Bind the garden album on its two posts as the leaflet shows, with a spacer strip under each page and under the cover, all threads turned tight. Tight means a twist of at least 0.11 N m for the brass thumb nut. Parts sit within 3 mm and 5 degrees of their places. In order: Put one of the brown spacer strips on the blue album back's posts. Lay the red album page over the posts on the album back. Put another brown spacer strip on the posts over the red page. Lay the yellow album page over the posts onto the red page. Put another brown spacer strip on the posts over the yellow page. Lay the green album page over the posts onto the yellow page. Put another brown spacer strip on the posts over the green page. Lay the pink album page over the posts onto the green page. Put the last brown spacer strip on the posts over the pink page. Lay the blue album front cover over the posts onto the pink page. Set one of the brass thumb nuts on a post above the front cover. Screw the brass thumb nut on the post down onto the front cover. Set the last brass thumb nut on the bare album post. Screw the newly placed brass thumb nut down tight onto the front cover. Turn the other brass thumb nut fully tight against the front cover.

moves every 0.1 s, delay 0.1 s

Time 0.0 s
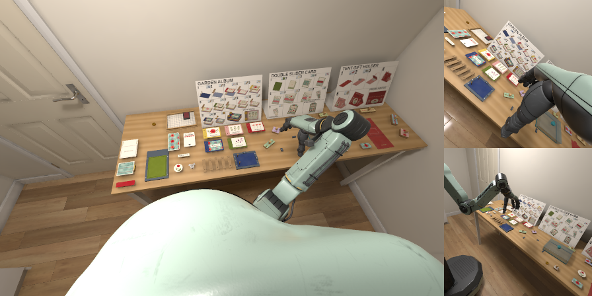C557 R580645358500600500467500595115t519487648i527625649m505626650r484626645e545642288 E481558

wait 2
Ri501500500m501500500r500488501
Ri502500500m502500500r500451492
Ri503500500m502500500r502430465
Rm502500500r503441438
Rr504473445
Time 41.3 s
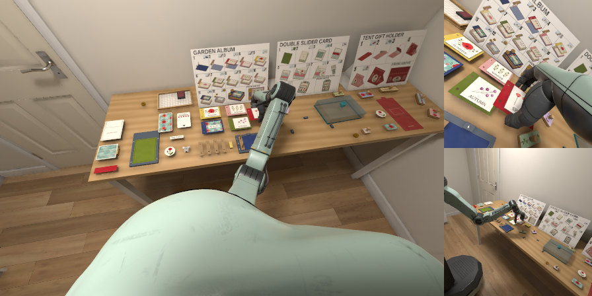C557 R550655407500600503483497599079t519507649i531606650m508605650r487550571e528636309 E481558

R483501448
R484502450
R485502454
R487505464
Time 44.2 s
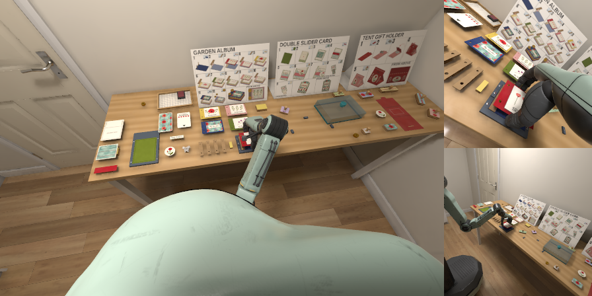C557 R539663376500600502482498598079t519507649i531605650m508605650r487551570e517654282 E481558

hold
hold
R500502500
R500504500
R499503500
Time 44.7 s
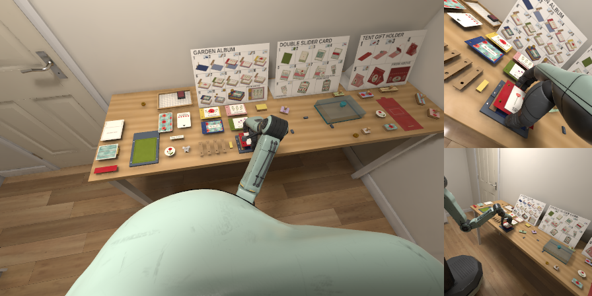C557 R539664375500600502482498598079t519507649i531605650m508605650r487551570e517654281 E481558

R498501499
R499501499
R501501499
R502500500
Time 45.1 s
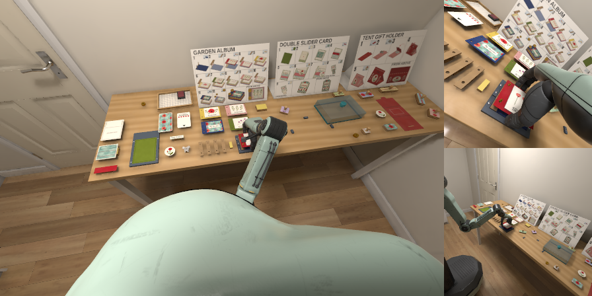C557 R539665375500600502482498598079t519507649i531605650m508605650r487551570e517654281 E481558

R502500501
R500500502
R499500502
R498500500
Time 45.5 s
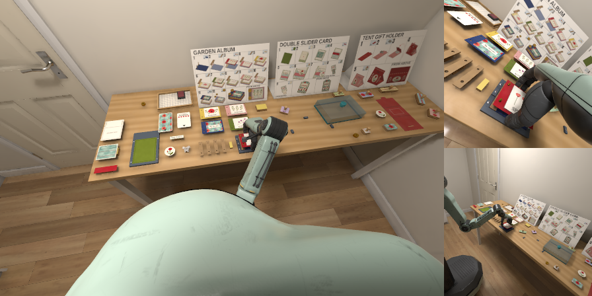C557 R539665376500600502482498598079t519507649i531606650m508605650r487551570e517654281 E481558

R498501498
R500501498
R501501499
R501503500
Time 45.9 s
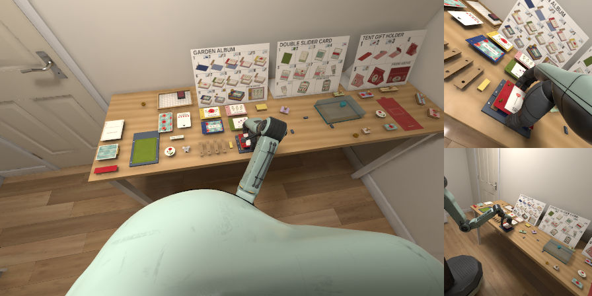C557 R539665375500600502482498598079t519507649i531605650m508605650r487551570e517655280 E481558

R501505500
R500505501
R500504501
R500503500
